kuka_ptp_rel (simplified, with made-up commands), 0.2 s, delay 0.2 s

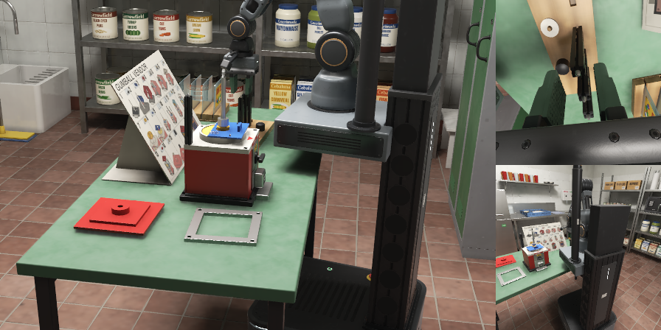R joints -1 8 140 0 33 86, 348 5 168, 0 0 -100, 99 10 0, 34. Torso joints 491. Base. Camera -375 1892 718, 32 -87 -37, -94 -35 2

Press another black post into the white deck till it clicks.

PTP_REL {A1 0.00, A2 4.45, A3 0.03, A4 -0.07, A5 -4.46, A6 0.08}
